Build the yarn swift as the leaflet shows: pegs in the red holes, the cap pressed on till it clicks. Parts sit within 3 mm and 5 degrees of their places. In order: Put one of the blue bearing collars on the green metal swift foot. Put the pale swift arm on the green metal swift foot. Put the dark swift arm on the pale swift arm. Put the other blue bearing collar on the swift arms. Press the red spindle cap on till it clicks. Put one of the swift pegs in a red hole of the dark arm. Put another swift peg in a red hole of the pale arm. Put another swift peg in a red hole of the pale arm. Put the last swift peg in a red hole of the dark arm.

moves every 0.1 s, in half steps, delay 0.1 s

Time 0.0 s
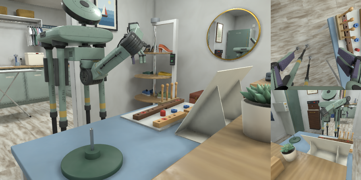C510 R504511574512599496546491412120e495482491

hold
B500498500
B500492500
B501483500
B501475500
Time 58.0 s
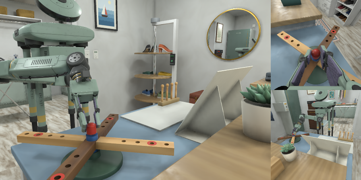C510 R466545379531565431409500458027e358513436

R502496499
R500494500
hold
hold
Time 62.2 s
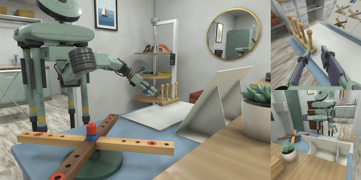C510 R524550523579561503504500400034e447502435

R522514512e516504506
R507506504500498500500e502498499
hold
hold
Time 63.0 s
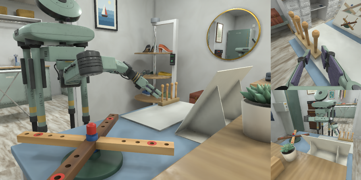C510 R533555526579562506507500400034e453505438

R538516504
R525512501
R513506501
hold
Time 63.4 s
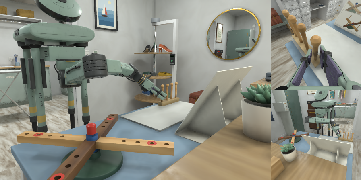C510 R541558527578562506507500400023e458508440

hold
R500500500502500499477
hold
R500500500500500500500
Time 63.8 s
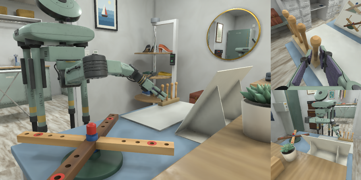C510 R541558527579561506507500400022e458509440

hold
hold
hold
hold
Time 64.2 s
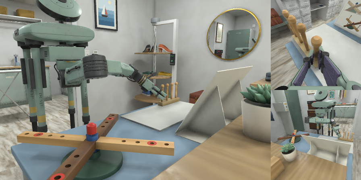C510 R541558527579562506507500400011e458509440

hold
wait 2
R500472500
R499446496e485464500
R494434485500504500500e473454493
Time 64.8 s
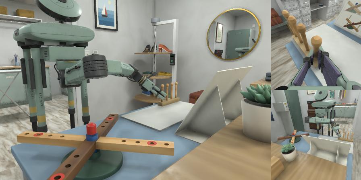C510 R541556527579561506507500400010e458508440

R486444466500506500500
R476462436500512500500
R466478410500518500500
R461488401500520500500
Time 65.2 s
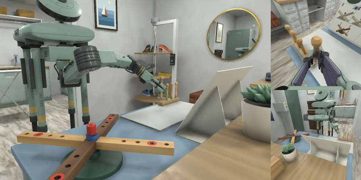C510 R538544519579562502502500400010e449501437

R461490399500520500500
R462490396498522501500
R460490397498522501500e409496474
R461490399500522500500e407498479
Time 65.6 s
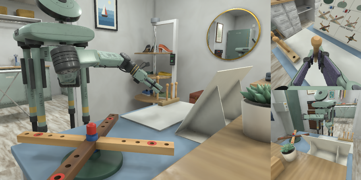C510 R529541497578561490487500401010e430501429

R461490399500522500500
R460490397500520500500
R460492397500520500500
R460492395498522501500
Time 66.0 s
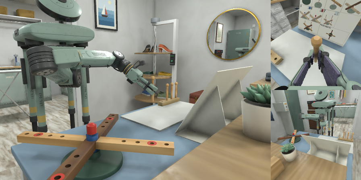C510 R520539475576561478472500404010e409503425

R460492395499522502500
R460492397501522502500e423506507
R460492395500522500500e426506511
R460492395498522501500e430508511
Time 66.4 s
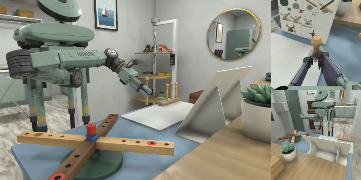C510 R511537453571562467458500409010e391505425

R460492395498522501500e437510512
R463494398500520500500e445514511
R462494396500520500500e448510513
R460496397500522500500
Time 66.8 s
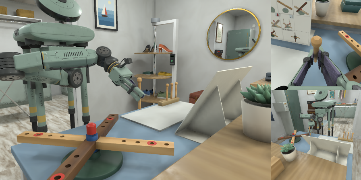C510 R502536431565562456444500417010e377508428

R458496396498522501500
R458496397498522501500
R458496397500522500500
R457498400500520500500
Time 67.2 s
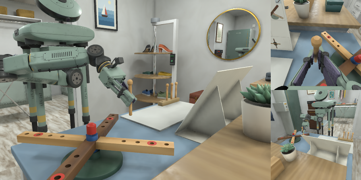C510 R493535408558562446432499427010e369510431

R456498398498520501500
R456498398498522501500e483500507
R457498400500522500500e491498505
R455498400500522500500e494504502
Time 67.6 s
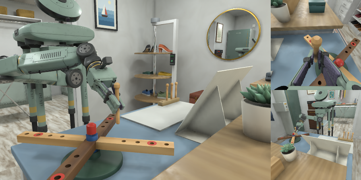C510 R484535387549562438422499438010e365511433

R455500400498520501500e498502501
R455502400498520501500
R455500400498522501500
R455500399500522500500
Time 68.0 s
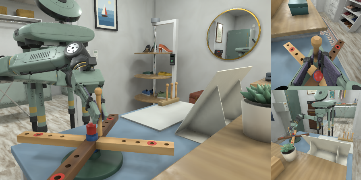C510 R474535365539562432413499450010e365512433

R456502402498520501500
R456502402498520499500
R461504413498518499500
R473516433500514500500
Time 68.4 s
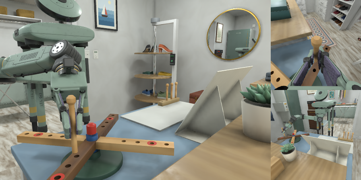C510 R464535344528562426407499464010e368513431

R489526462500508500500
R498518484498504501500
R501506496
hold
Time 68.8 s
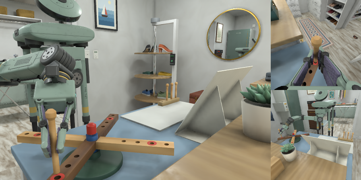C510 R459539333522562425404499471010e371515429

hold
R502506501
R502512501
R500512500
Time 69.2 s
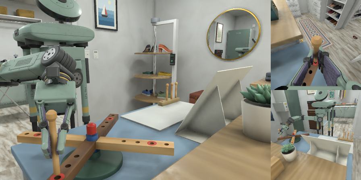C510 R460540334522562424404499471010e371516429

R500508500
R500506500
R500508500
R500512500
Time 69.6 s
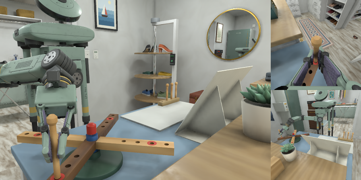C510 R460542333522562424404499471010e371517429

R500514500
R500516500
R500516500
hold
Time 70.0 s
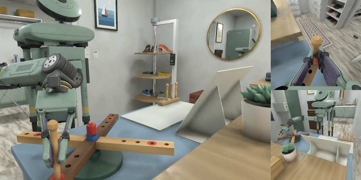C510 R460545333522562424404499471010e371518429

R500504500
hold
hold
R500500500500500500518
hold
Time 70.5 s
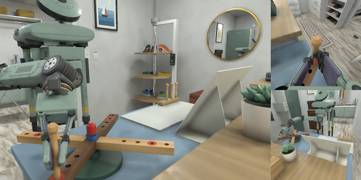C510 R460546333522562424404499471011e371519429

hold
hold
hold
hold
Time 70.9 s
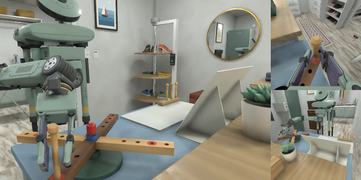C510 R460546333522562424404499471028e371519429

hold
hold
hold
hold
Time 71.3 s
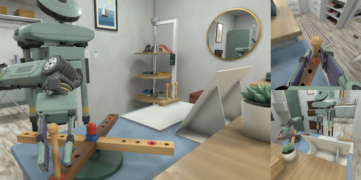C510 R460546333522562424404499471029e371519429

R491488527
R487474556500498500506
R494464581500492500500
R510464595500486500500e463472523
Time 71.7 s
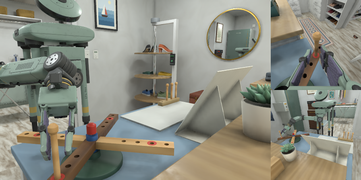C510 R458542341523561424405499470030e367517431

R526470601501480502500e469474521
R539472601502476501500e476480517
R545476601502472499500
R548476603502472499500
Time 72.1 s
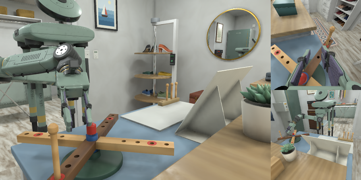C510 R465535363534561429410499456034e360513435

R548478603502472499500
R548482603500474500500
R549486607500474500500
R548490603502474499500
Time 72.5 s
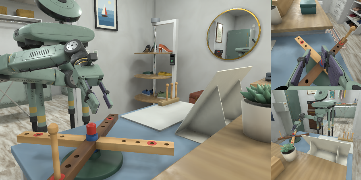C510 R475531385547561437421499439034e358511437

R551494606502474499500
R550498602500476500500e519486493
R550502602501476502500
R550502604502476499500
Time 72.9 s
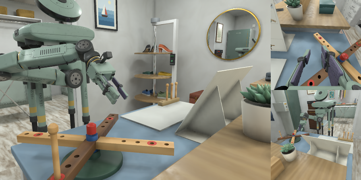C510 R486530407558561446433499426034e361509436

R550506604502478499500
R550510604502478499500
R548512603500480500500
R548514605500480500500
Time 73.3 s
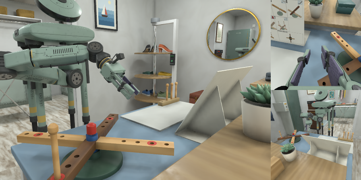C510 R497532429566562457446499416034e369507432

R548514603500478500500
R548514603502478499500e566484483
R547516605502478499500
R545516606500478500500
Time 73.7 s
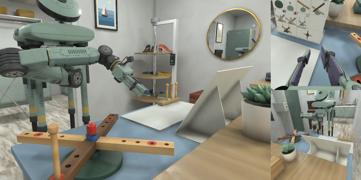C510 R507535451572562467459499409034e383504428

R543518606500478500500
R538518606502478499500
R537518608502478499500
R534518605500478500500
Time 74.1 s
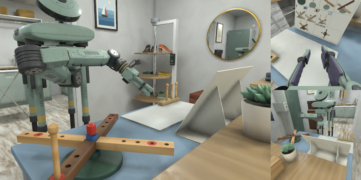C510 R517538474576562479474500403034e401501425

R533520609500476500500e593490513
R529522610500476500500e592492517
R527522609502478499500e593496521
R524520607502478499500
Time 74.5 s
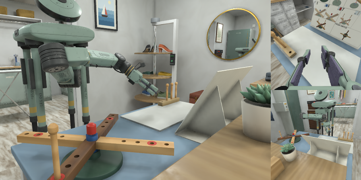C510 R524543497578562492490499400034e422499428

R525522609500476500500
R525524609500476500500
R525522603502478499500
R525522597502478499500e575510539
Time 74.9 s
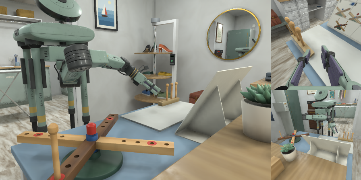C510 R529548521578562505507499400034e443500434

R534522567500486500500
R537520535500494500500
R524512512
R509502502502498499500
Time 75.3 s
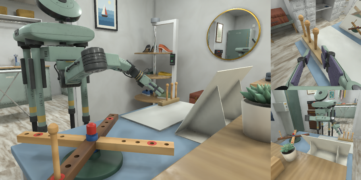C510 R537552534578562512516500401034e457502442

hold
hold
R520510503
R539518506
